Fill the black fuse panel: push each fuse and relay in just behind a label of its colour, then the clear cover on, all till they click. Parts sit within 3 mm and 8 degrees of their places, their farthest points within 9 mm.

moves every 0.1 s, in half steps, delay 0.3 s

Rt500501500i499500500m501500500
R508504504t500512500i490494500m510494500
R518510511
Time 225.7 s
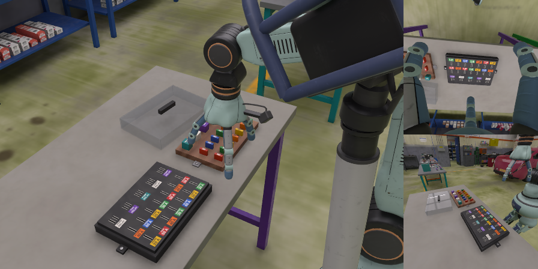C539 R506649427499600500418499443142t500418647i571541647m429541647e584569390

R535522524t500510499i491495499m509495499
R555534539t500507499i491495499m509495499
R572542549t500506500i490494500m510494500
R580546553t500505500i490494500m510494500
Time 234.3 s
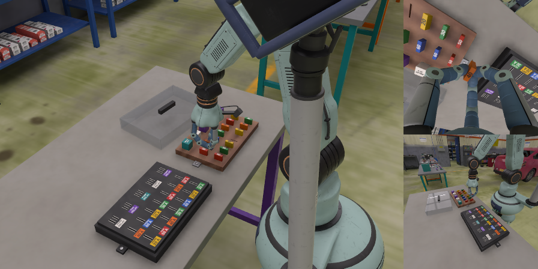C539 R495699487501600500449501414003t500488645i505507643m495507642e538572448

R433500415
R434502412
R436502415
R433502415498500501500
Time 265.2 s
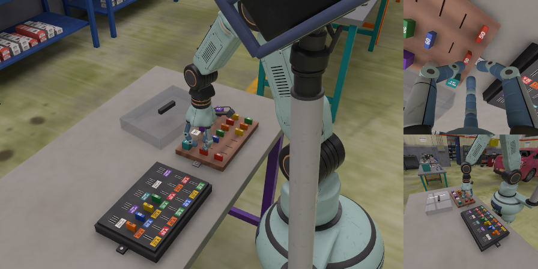C539 R494710504500600500449500414024t500480646i517510647m483510646e529579463

R500512500
hold
hold
Rt500504500i495497500m503497500
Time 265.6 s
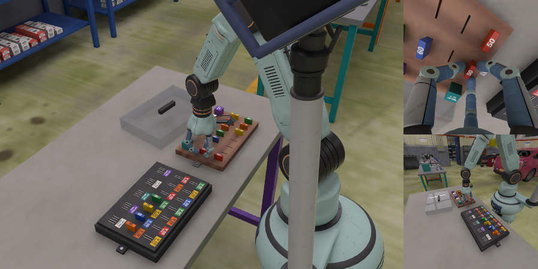C539 R494717504500600500449500414024t500480646i517510647m483510646e525582467

hold
Rt500504500m503498500
Rt500504500i495497499m504498500
Rt500505500i495497499m504498500
Rt500501500i499499500m501500500
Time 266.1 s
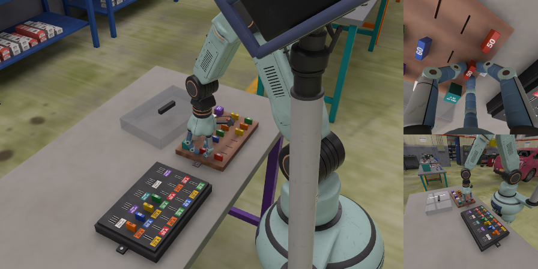C539 R494717504500600500449500414016t500484646i513508647m485508646e525582467

Rt500515492i482488488m518489488
Rt500529480i466479469m533480470
Rt500538469i461475453m538476456
Rt500536470i464476456m534477460
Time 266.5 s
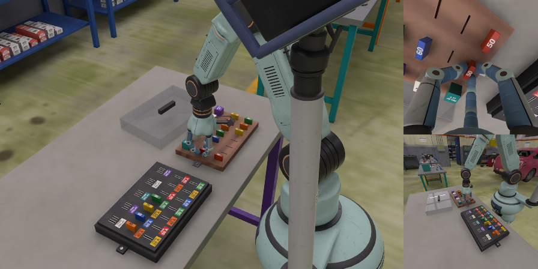C539 R494717504500600500449500414009t500486647i509507646m490507645e525582467

Rt500536471m535477460
hold
hold
R500486500
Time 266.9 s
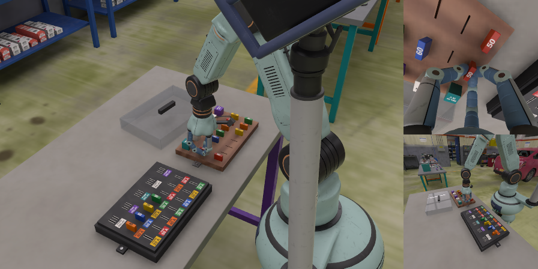C539 R494717504500600500449500414003t500488645i504507644m495507642e525582467

R499468498
R495442489m534476460
R487426475
R470436448
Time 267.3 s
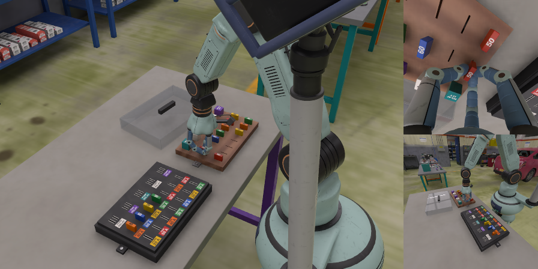C539 R494713504500600500449500414003t500489645i504507644m495507642e527580465

R455456424
R445476411
R444490405500500500500
R444498405
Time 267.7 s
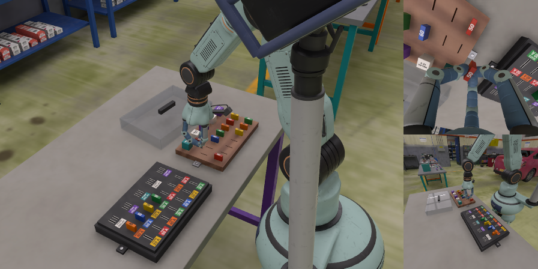C539 R488700494500600500449500414003t500488645i504507644m495507642e533575453

R444502405
R445506407
R445512411
R453524425
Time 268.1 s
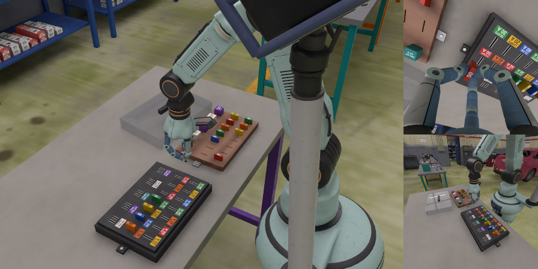C539 R476699473500600501449501414003t500488645i504507644m495507642e531574447

R467532445
R482532469
R492524489
R499514498
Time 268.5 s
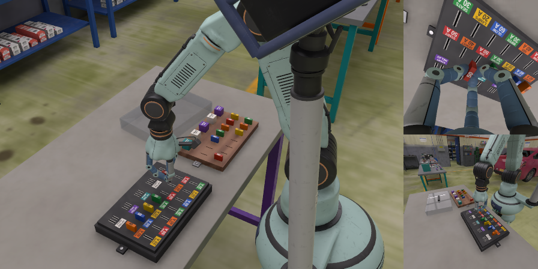C539 R466703456500600500449501414003t500488645i504507644m495507642e524576444

R500504500500500500500
hold
hold
R502508499
